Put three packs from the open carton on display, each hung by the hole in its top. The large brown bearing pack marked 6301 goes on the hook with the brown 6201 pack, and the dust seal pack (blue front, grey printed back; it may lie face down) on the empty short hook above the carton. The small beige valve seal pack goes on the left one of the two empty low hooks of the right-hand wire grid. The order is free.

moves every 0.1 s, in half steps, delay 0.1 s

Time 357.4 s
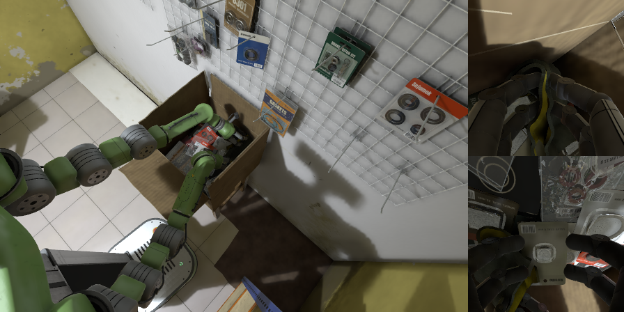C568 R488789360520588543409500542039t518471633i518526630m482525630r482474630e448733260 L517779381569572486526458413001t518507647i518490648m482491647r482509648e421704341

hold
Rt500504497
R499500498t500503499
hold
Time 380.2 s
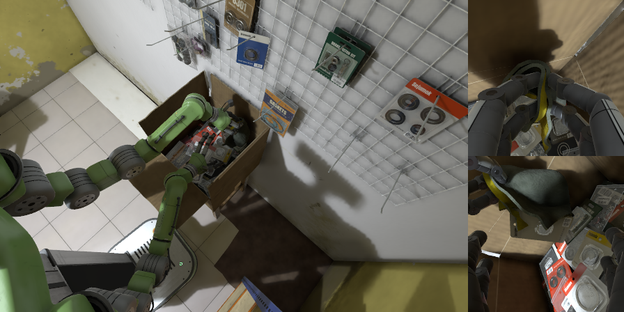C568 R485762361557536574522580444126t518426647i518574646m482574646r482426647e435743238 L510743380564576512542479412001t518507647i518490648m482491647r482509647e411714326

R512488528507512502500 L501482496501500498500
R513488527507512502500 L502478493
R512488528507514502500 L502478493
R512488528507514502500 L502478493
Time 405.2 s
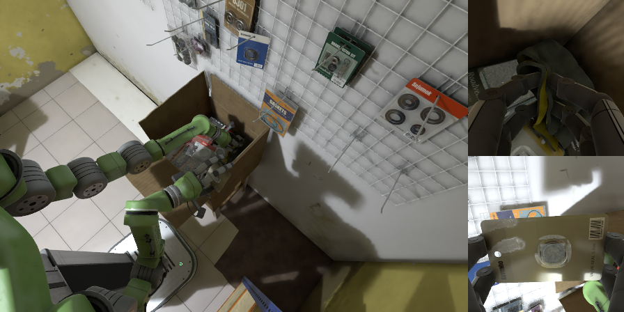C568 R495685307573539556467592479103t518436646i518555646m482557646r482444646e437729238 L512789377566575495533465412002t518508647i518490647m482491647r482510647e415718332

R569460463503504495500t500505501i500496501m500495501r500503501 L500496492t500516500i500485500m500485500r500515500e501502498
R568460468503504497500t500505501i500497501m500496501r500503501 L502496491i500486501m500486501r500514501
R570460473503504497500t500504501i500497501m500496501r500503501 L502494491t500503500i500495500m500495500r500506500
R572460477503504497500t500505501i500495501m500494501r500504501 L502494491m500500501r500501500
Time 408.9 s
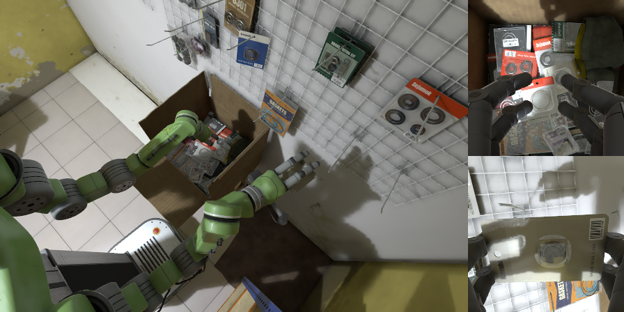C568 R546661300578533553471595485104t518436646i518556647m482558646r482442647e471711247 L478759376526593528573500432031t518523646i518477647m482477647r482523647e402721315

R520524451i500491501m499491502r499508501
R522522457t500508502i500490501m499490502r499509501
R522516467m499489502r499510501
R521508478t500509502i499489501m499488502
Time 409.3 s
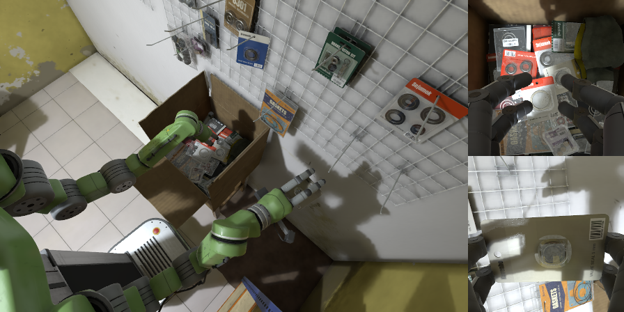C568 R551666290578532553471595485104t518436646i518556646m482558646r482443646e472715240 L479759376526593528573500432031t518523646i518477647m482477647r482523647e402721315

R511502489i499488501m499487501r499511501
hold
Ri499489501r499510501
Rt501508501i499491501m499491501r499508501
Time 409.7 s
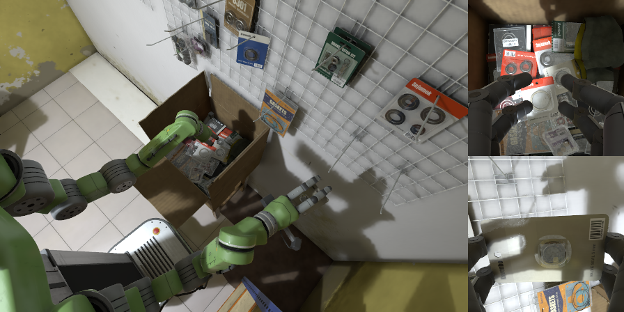C568 R554668287578533553471595485103t518436646i518555646m482557646r482443646e474716238 L479759376525593528573500432031t518523646i518477647m482477647r482523647e402721315

Rt501507501i499493501m499493502r499507501
Rt500506501i499495501m499494502r499505501
R499494502t500504501i500496501m500496501r500503501
R501488510499500498500i500496501
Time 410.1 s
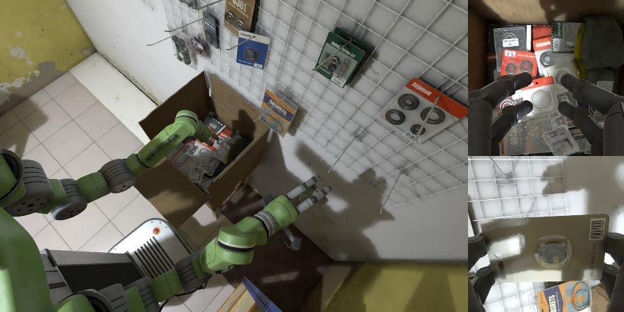C568 R554668287579533553471595485104t519436646i518556646m482559646r482443646e473716238 L479759376525593528573500432031t518523646i518477647m482477647r482523647e402721315

R502482516t500506501i500493501m500492501r500506501
R501480520t500508501i500489501m500489501r500510501
R505480519t500509502i500488501m500488502r500511501
R511488518i500489501
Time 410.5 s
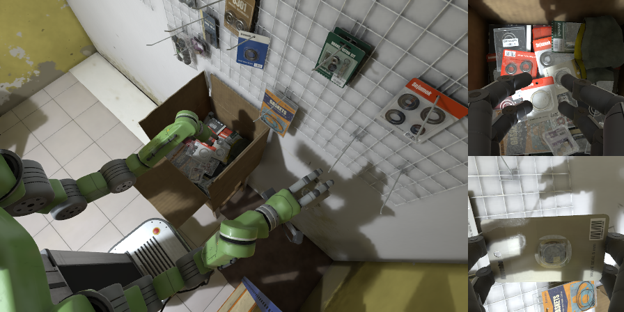C568 R555664291579532553472595485103t519437646i518556646m482558646r482443646e475713240 L479759376525593528573500432031t518523646i518477647m482477647r482523647e402721315

R516494514t500507502i500491502m500491502r500508502
R518498512i500493501m500492501r500507501
R512498507t500506501m500493501r500506501
Rt500507501i500492501m500491501r500508501
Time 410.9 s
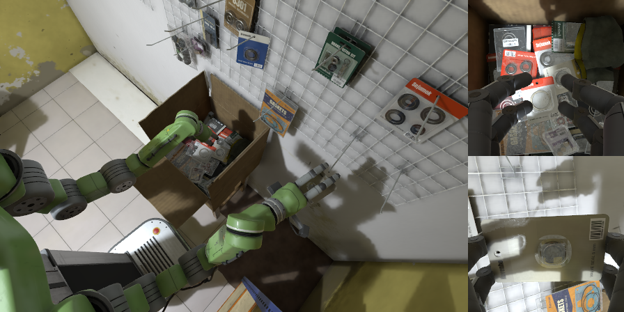C568 R559663294579532553472595484104t519436646i518556646m482558646r482443646e477711242 L479759376525593528573500432031t518523646i518477647m482477647r482523647e402721315

Rm500491502
R498498499
hold
R498498499498500501500
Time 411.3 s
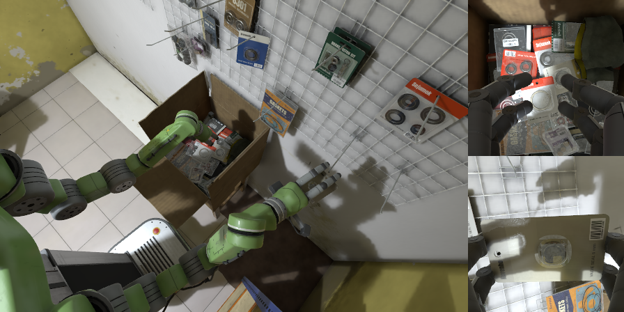C568 R559663294579532553472595485104t519436646i518556646m482558646r482443646e478710243 L478759376525593528573500432031t518523646i518477647m482477647r482523647e402721315

R496494501495496503500i500491501
R496490501492492508500t499507501m500490501
R496488499488490509500
R496488499488490509500
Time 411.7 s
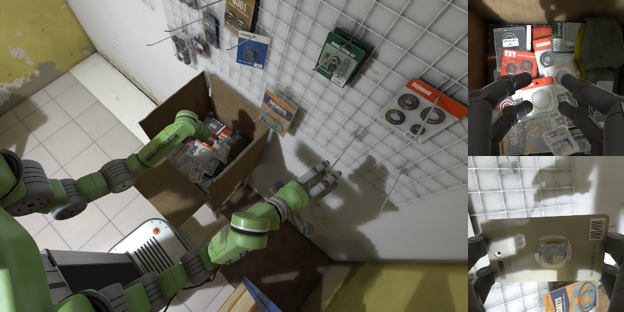C568 R559662295575538554469593479103t518436646i518556646m482558646r482443646e479708243 L479759376525593528573500432031t518523646i518477647m482477647r482523647e402721315

R496492501492492508500
R499496502493496506500t500506502i500493502m500493502r500506501
R502502506497498503500i500494502m500494502r500505501
R504504507499498502500t500505501i500495501
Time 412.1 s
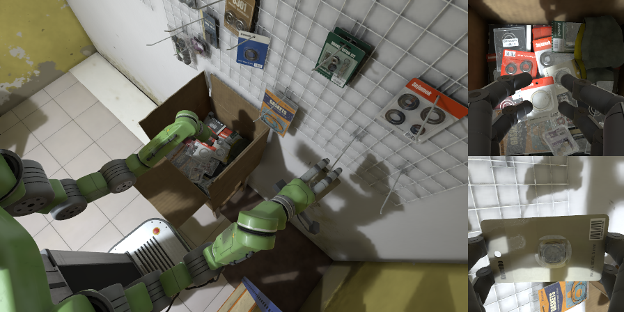C568 R559662295571545555465589472104t518436646i518556646m482558646r482443646e482701243 L479759376525593528573500432031t518523646i518477647m482477647r482523647e402721315

R503504505499500502500t500508501i500489501m500489501r500508501
R503504503498500501500t500512501i500483501m500483501r500514501
R502506506498500501500t500513502i500482501m500482501r500516501
R501504504t500511502i500486501m500486502r500514501
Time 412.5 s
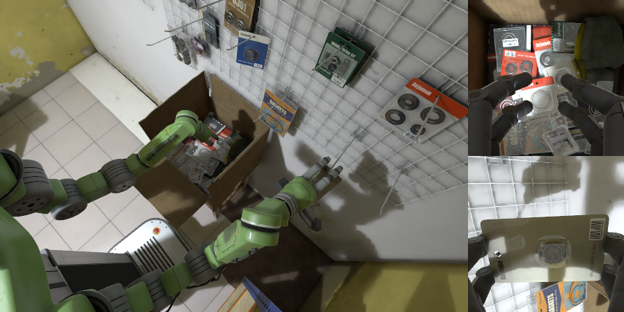C568 R560663297570547555464589471102t518437646i518555646m482557646r482443646e483701244 L479759376525593528573500432031t518523646i518477647m482477647r482523647e402721315

Rt500509502i500490502m500490502r500510502
Rt501507501i500493501m500493501r500506501
Rt501506501i500495501m500494501r500504501
Rt500505501i500495501m500495501r500504501
R498500501499498502500t500504501i500496501m500496501r500503501
R503504505497498503500i500497501m500497501r500503501
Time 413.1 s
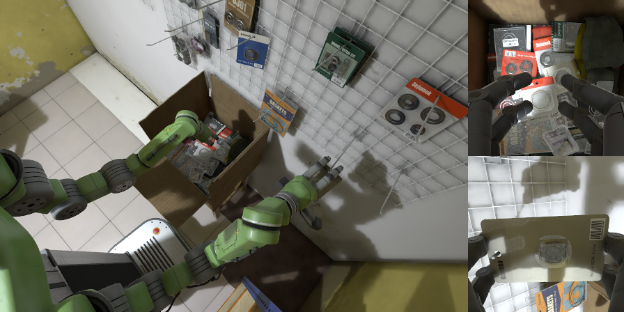C568 R561664297570547554464588470104t519436646i518557646m482558646r482442646e483701244 L479759376525593528573500432031t518523646i518477647m482477647r482523647e402721315

R506506509497498503500t500505502i500494501m500494502r500506501
R509508512497500503500t500508502i500489501m500489502r500510501
R509506512495500503500t500511502i500484501m500484502r500514501
R509504512495498503500t500514501i500481501m500480501r500518501
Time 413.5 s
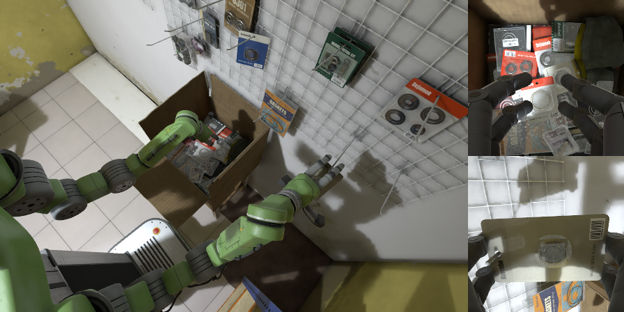C568 R562665299568550554462587468105t519436646i518557646m482559646r482442646e484699245 L479759376525593528573500432031t518523646i518477647m482477647r482523647e402721315

R507502513497498503500i500483501m500482501r500516501
R509504512497500503500t500511502i500486502m500486502r500514502
R506502509497500503500t500508502i500490502m500490502r500510502
Rt500506502i500493502m500493502r500507502
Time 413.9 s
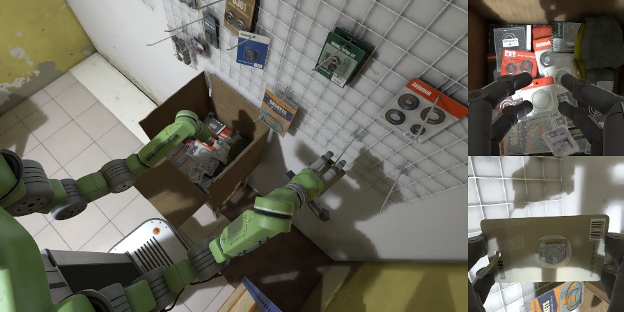C568 R565667302566554553460584465102t519437646i518555646m482556646r482444646e486696247 L479759376525593528573500432031t518523646i518477647m482477647r482523647e402721315

Rt500506501i500494501m500495501r500505501
Rt500505501i500495501r500505501
Rt500507501i500491501m500491501r500508501
Rt500504501i500495501m500495501r500504501
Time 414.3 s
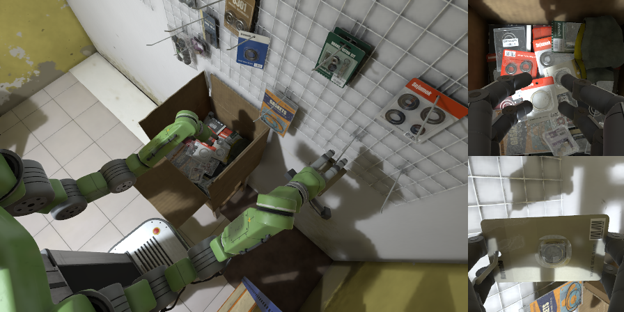C568 R565667302565555552459584464105t519436646i518557647m482558646r482442646e486696247 L479759376525593528573500432031t518523646i518477647m482477647r482523647e402721315

Rt500500501i500499500m500499500r500501500
Rt500499500i500501500m500501500r500499500
Rt500499500i500501500m500502500r500499500
Rt500498500i500502501m500502501r500498501
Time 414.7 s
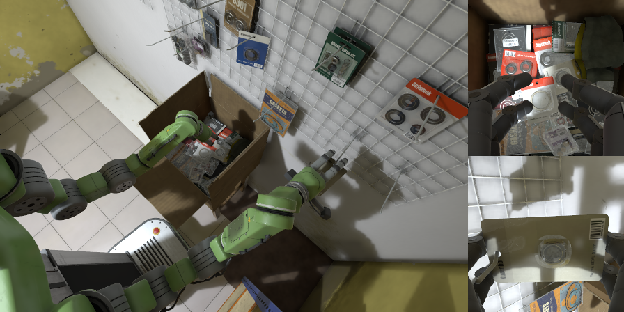C568 R565667302565555552459584464108t519434646i518559646m482560646r482440646e486696247 L479759376525593528573500432031t518523646i518477647m482477647r482523647e402721315

Rt500497500i500502501m500502501r500498501
Rt500494500i500509500m500508500r500492500
Rt500493501i500513500m500512500r500487500
Ri500512500
Rt500498500i500506500r500495500
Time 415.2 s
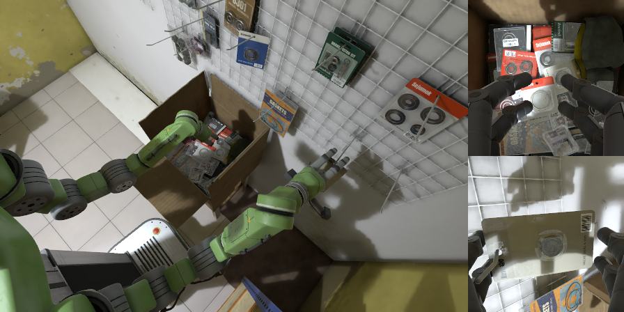C568 R565667302565554552459584464125t519427646i518568647m482569646r482431647e486696247 L479759376525593528573500432031t518523646i518477647m482477647r482523647e402721315

Ri500501500
Rt500501500
R495496495
R487492489
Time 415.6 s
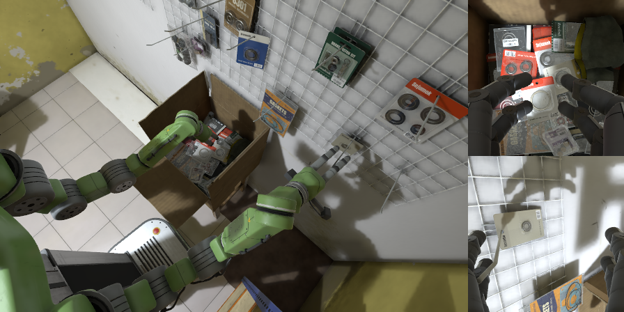C568 R565667302565554552459584464126t519426646i518574647m482574646r482426647e486696247 L479759376525593528573500432031t518523646i518477647m482477647r482523647e402721315

R478488479
R471486468
R466482464
R463480462
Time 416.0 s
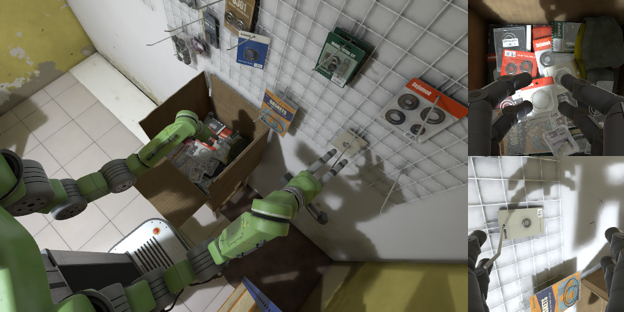C568 R562665298566554553459584464126t519426647i518574647m482574646r482426647e485696245 L479759376525593528573500432031t518523646i518477647m482477647r482523647e402721315

R466480464
R469484469
R477488477
R489494489
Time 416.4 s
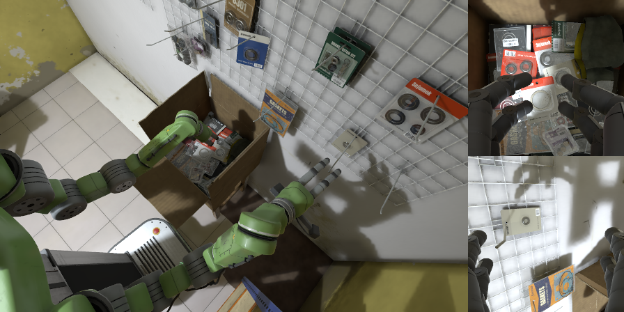C568 R555661291566554553459584464126t519426647i518574647m482574646r482426647e483696242 L479759376525593528573500432031t518523646i518477647m482477647r482523647e402721315

hold
hold
hold
hold
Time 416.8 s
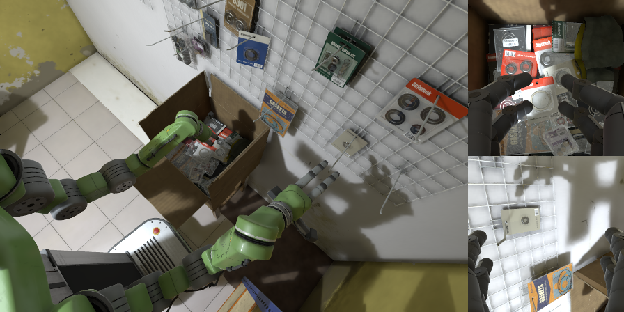C568 R554661290565554552459584464126t519426647i518574647m482574646r482426647e482696241 L479759376525593528573500432031t518523646i518477647m482477647r482523647e402721315

L493516496497496505500t500506500i500494500m500494500r500506500
L487536491492492508500t500511500i500489500m500489500r500512500
L482552488489488511500t500512500i500487500m500487500r500513500
L480562487487486514500i500491500
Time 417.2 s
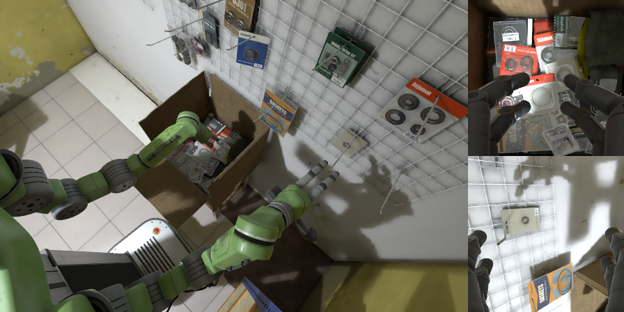C568 R553661290565554552459584464126t519426647i518574647m482574646r482426647e482696241 L477763375522594526575501434041t518529646i518472647m482472647r482528647e402721315

L480566487488484516500
L480566487488484516500
L480564487488486516500
L480560487487486514500
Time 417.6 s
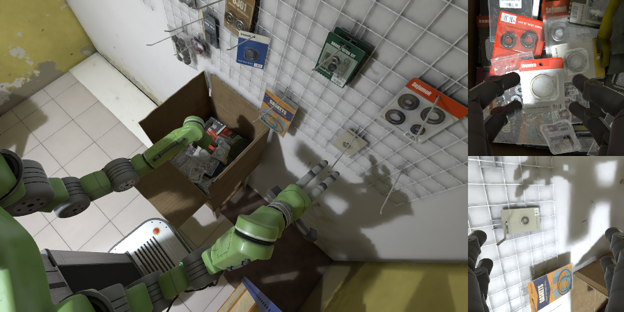C568 R554661290565554552459584464126t519426647i518574647m482574646r482426647e482696241 L473777372509598518582504443057t518536646i518463647m482463647r482537647e404721317

L482548488490488511500
L487534491494492508500
L493516496497496505500
hold
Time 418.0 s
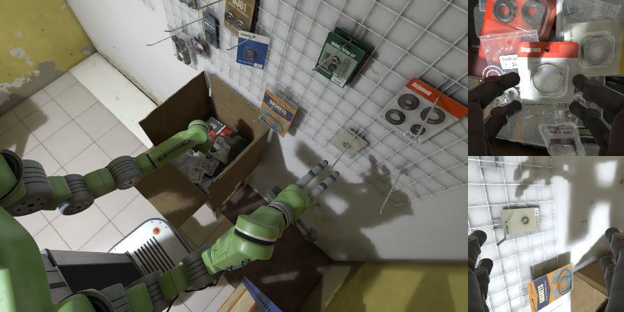C568 R554661290565554552459584464126t519426647i518574647m482574646r482426647e482696241 L470788370499599511586507450057t518536646i518463647m482463647r482537647e407721318

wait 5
L498498501
hold
hold
hold
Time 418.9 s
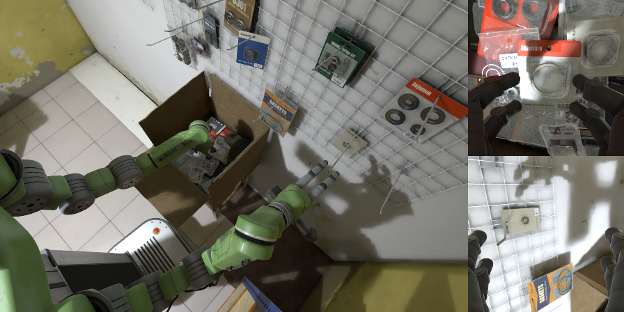C568 R554661290565554552459584464126t519426647i518574647m482574646r482426647e482696241 L469789370497599511586508450057t518536646i518463647m482463647r482537647e408721319

L498514501499500498500
L498528501497500497500
L498530501
L498522501498500499500
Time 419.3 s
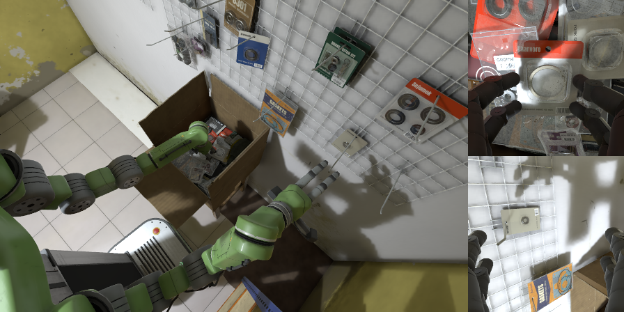C568 R554661290565554552459584464126t519426647i518574647m482574646r482426647e482696241 L470793370499600510586506450057t518536646i518463647m482463647r482537647e408721319

L498512499
hold
L498500499
hold
hold
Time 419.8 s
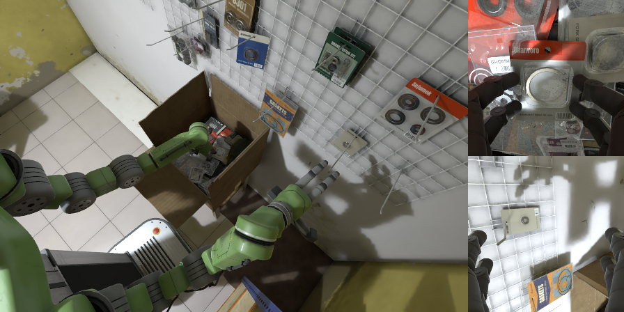C568 R553661290565554552459584464126t519426647i518574647m482574646r482426647e482696241 L470795370499600509586505450057t518536646i518463647m482463647r482537647e408722320

L498504501
L500508500
L498510501
L498512501
L498498499
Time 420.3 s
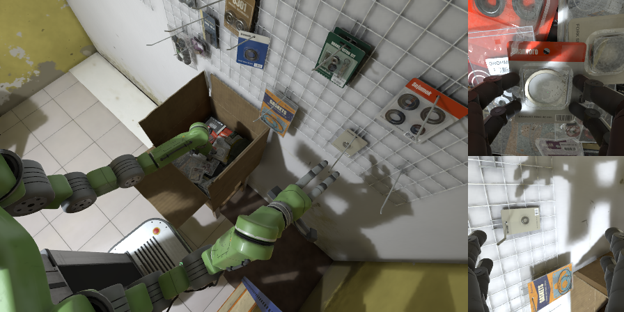C568 R553661290565554552459584464126t519426647i518574647m482574646r482426647e482696241 L470796370499600509586505450058t518536646i518463647m482463647r482536646e408722320

hold
hold
hold
hold
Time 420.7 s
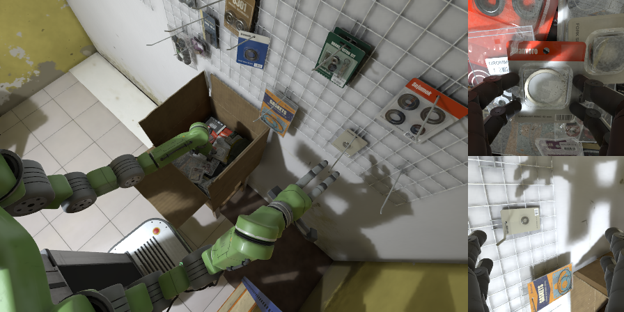C568 R554661290565555552459584464126t519426647i518574647m482574646r482426647e482696241 L470796370499600509586505450058t518536646i518463647m482463647r482537646e408722320

hold
L496500499t500497500i500504500m500504500r500496500
Lt500495500i500505500m500505500r500495500
Li500505500m500505500
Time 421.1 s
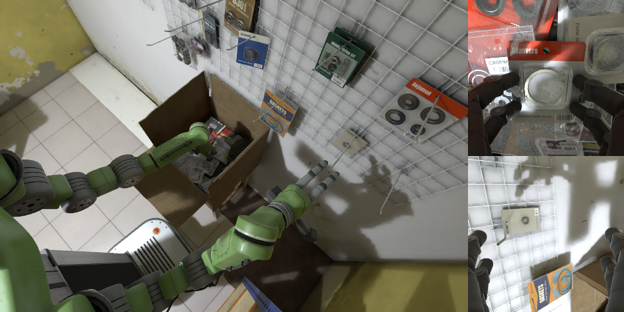C568 R553661290565554552459584464126t519426647i518574647m482574646r482426647e482696241 L470796370499600509586505450057t518536646i518463647m482463647r482537646e408722320

Lt500496500i500505500m500505500r500495500
Lt500496500i500505500m500505500r500495500
Lt500501500i500500499m500501500r500499500
Lt500497500i500506499m500506499r500495500
Lt500494499i500509498m500509498r500492498
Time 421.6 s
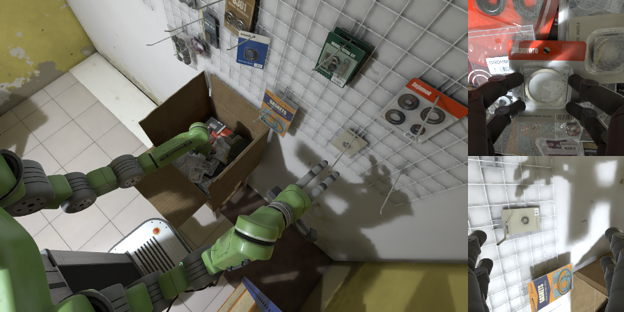C568 R553661290565554552459584464126t519426647i518574647m482574646r482426647e482696241 L470796370499600509586505450049t518532646i518467646m482468647r482533647e408722320

hold
Lt500493499i500508499m500507499r500491499
Li500509498m500509498r500492499
Lt500496499i500510498m500510498r500490498
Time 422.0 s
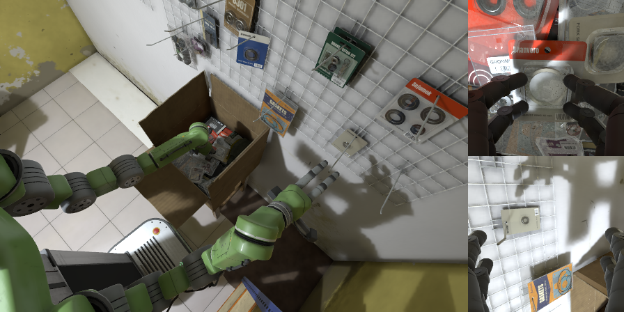C568 R553661290565554552459584464126t519426647i518574647m482574646r482426647e482696241 L470796370499600509586505450038t518526646i518472646m482472646r482529646e408722320

Lt500495499i500511498m500511498r500489498
Lt500496499i500510498m500510498r500490498
L499502502500504500500i500509498m500509498r500491498
L497500505500510500500t500497499i500508498m500508498r500492498
L496500509500514500500t500498500i500507499m500507499r500493499
L495500512500518500500i500506499m500506499
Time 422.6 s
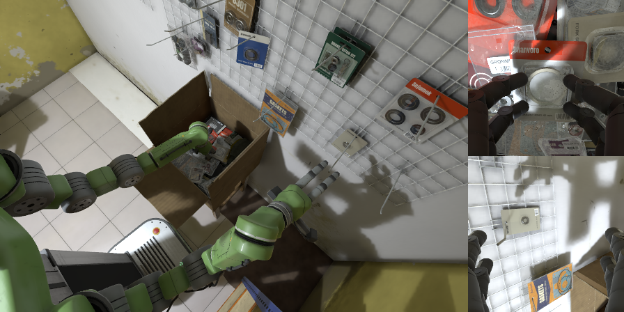C568 R554661289565554552459584464126t519426647i518574647m482574646r482426647e482696241 L470796371500600509584505446038t518526646i518472646m482472646r482529646e408722320

L495498514500522500500r500494499
L496498516500524500500t500499499i500504499m500504499r500494499
L496498516500524500500i500503499m500503499r500496499
L496498516500522500500t500500499i500502499m500502499
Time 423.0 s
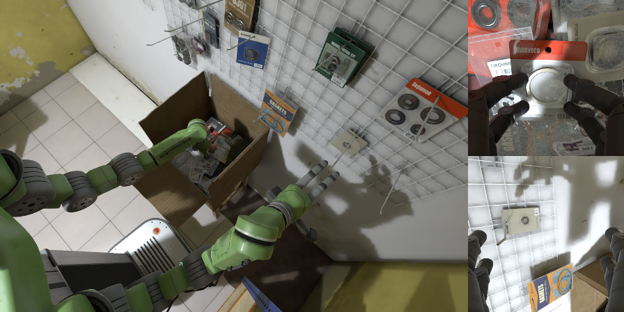C568 R554661290565554552459584464126t519426647i518574647m482574646r482426647e482696241 L469795374501600509574505433038t518527646i518473646m482473646r482530646e408722322

L497498513502520499500t500499500i500504499m500504499r500495499
L497498511502518499500t500496499i500508498m500508498r500490498
L496500509500514500500t500493499i500512497m500512497r500486497
L498500507499510498500
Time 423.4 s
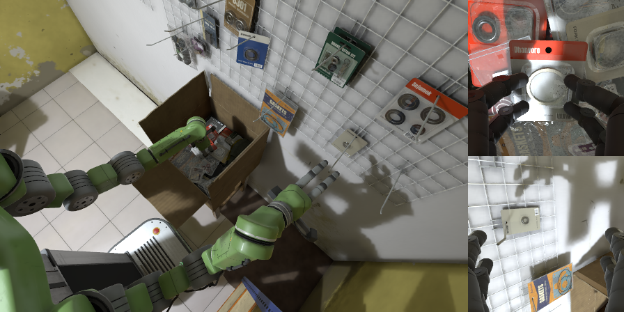C568 R553661290565554552459584464126t519426647i518574647m482574646r482426647e482696241 L469795377502600509564506423038t518527646i518473646m482473646r482530646e408722323

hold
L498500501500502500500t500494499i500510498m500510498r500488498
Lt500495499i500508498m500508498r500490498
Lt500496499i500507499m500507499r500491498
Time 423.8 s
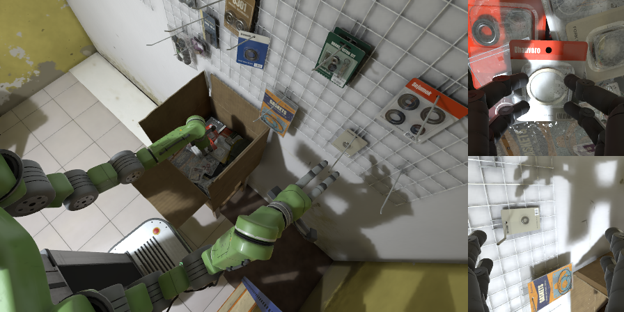C568 R553661290565554552459584464126t519426647i518574647m482574646r482426647e482696241 L469795378503600509561505421038t518527646i518473646m482473646r482530647e408722324

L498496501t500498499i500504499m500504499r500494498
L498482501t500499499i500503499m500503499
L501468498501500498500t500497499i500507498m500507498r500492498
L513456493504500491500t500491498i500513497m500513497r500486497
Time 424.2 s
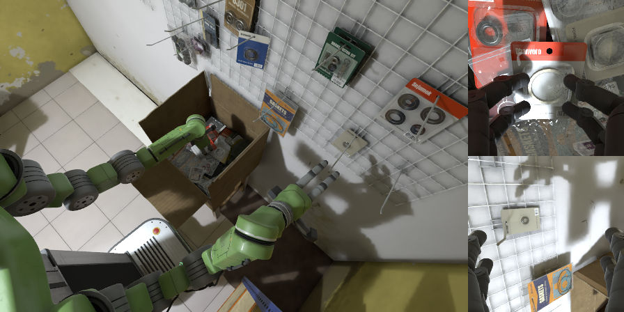C568 R554661290565555552459584464126t519426647i518574647m482574646r482426647e482696241 L469793378503600509561505421035t518526645i518475645m482475645r482526645e408721324

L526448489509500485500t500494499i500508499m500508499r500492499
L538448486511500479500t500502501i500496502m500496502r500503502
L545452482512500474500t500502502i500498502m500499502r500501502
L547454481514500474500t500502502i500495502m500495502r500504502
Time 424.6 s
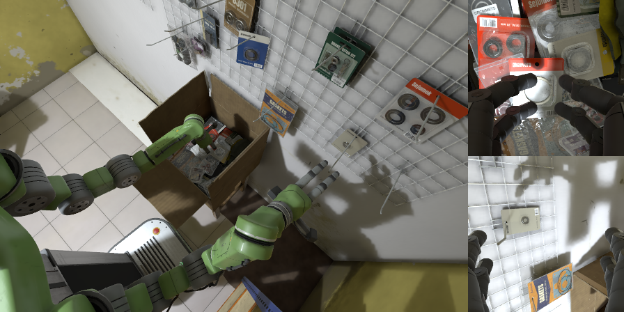C568 R553661290565554552459584464126t519426647i518574647m482574646r482426647e482696241 L476783376515598515562502421026t518522645i518480645m482480645r482520645e405722320

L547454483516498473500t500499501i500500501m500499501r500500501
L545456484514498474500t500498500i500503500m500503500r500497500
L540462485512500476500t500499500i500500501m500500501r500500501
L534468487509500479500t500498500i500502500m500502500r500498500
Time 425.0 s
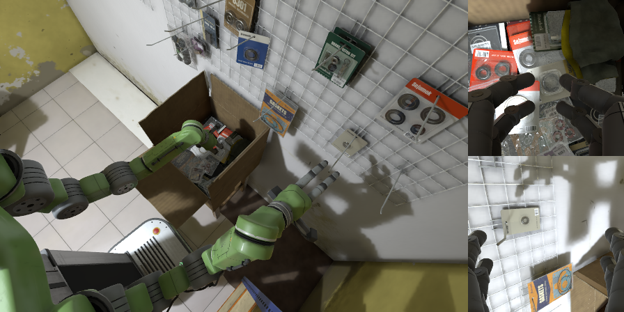C568 R554661290565555552459584464126t519426647i518574647m482574646r482426647e482696241 L487773373533591525563499422025t518522646i518480646m482480646r482520646e402725314

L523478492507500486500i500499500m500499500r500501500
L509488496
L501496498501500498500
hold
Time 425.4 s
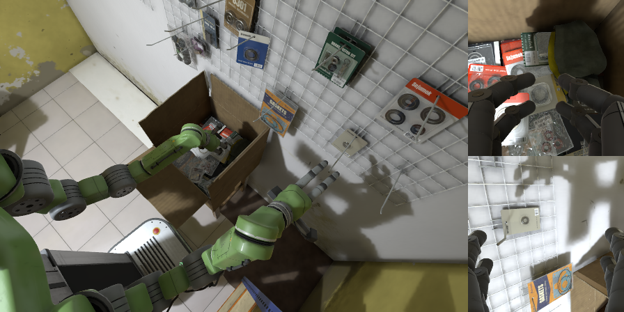C568 R554661290565554552459584464126t519426647i518574647m482574646r482426647e482696241 L491769371540587529562497422024t518520646i518480646m482480647r482520647e401726312

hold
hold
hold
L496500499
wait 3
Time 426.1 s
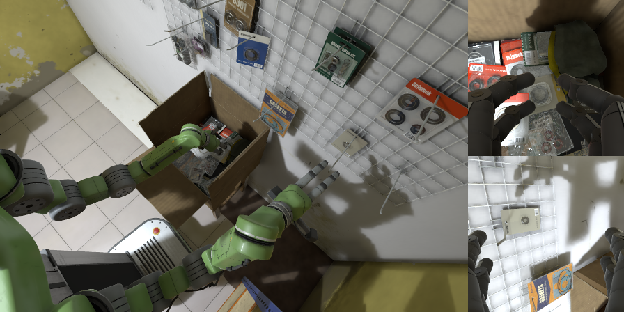C568 R554661290565554552459584464126t519426647i518574647m482574646r482426647e482696241 L491770371541587529562497422024t518520646i518480646m482480647r482520647e401726312

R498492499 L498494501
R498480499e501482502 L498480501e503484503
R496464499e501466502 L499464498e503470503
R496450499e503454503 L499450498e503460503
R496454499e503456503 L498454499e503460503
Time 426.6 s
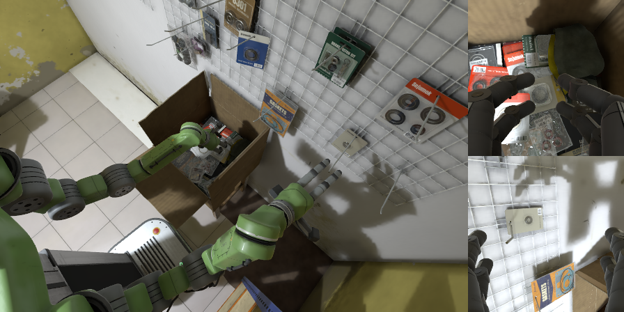C568 R554657290565555552459584464126t519426647i518574647m482574646r482426647e482692241 L491766371541587529562497422024t518520646i518480646m482480647r482520647e401723312

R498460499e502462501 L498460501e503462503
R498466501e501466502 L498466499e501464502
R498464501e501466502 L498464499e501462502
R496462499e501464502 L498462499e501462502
